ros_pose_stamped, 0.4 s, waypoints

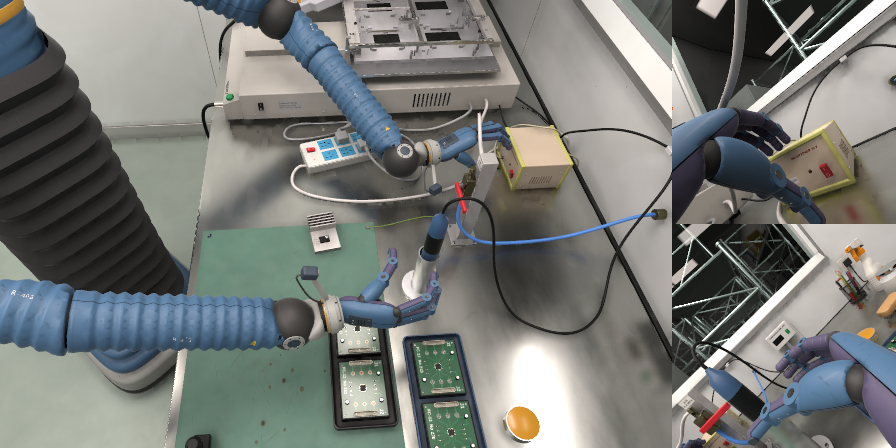R 891 311 168, -4 100 1, 100 4 2, 72, tips 15 -1 142, 23 86 142, 6 86 142, -10 86 138. L 833 747 63, 54 60 -59, -20 -59 -78, 89, tips 15 10 141, 23 -93 142, 6 -93 142, -10 -94 137. Camera 1083 -107 877, -40 45 -80, 75 66 0
right_pose: {position: {x: 0.8913, y: 0.3105, z: 0.1680}, orientation: {x: -0.485, y: -0.511, z: -0.497, w: 0.506}}
right_gripper: {position: 0.0722}
right_thumb: {thumb_x: 0.0149, thumb_y: -0.0014, thumb_z: 0.1424}
right_index: {index_x: 0.0230, index_y: 0.0856, index_z: 0.1420}
right_middle: {middle_x: 0.0059, middle_y: 0.0860, middle_z: 0.1416}
right_ring: {ring_x: -0.0105, ring_y: 0.0864, ring_z: 0.1376}
left_pose: {position: {x: 0.8334, y: 0.7470, z: 0.0632}, orientation: {x: -0.866, y: 0.212, z: -0.215, w: 0.398}}
left_gripper: {position: 0.0885}
left_thumb: {thumb_x: 0.0151, thumb_y: 0.0105, thumb_z: 0.1415}
left_index: {index_x: 0.0229, index_y: -0.0930, index_z: 0.1422}
left_middle: {middle_x: 0.0059, middle_y: -0.0931, middle_z: 0.1421}
left_ring: {ring_x: -0.0105, ring_y: -0.0938, ring_z: 0.1374}

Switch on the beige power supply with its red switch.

right_pose: {position: {x: 0.8948, y: 0.3181, z: 0.1657}, orientation: {x: -0.491, y: -0.508, z: -0.494, w: 0.507}}
right_gripper: {position: 0.0724}
right_thumb: {thumb_x: 0.0148, thumb_y: -0.0030, thumb_z: 0.1417}
right_index: {index_x: 0.0230, index_y: 0.0857, index_z: 0.1420}
right_middle: {middle_x: 0.0059, middle_y: 0.0862, middle_z: 0.1417}
right_ring: {ring_x: -0.0104, ring_y: 0.0866, ring_z: 0.1376}
left_pose: {position: {x: 0.8332, y: 0.7457, z: 0.0644}, orientation: {x: -0.866, y: 0.212, z: -0.215, w: 0.398}}
left_gripper: {position: 0.0883}
left_thumb: {thumb_x: 0.0145, thumb_y: 0.0099, thumb_z: 0.1412}
left_index: {index_x: 0.0229, index_y: -0.0933, index_z: 0.1422}
left_middle: {middle_x: 0.0059, middle_y: -0.0926, middle_z: 0.1421}
left_ring: {ring_x: -0.0105, ring_y: -0.0934, ring_z: 0.1374}
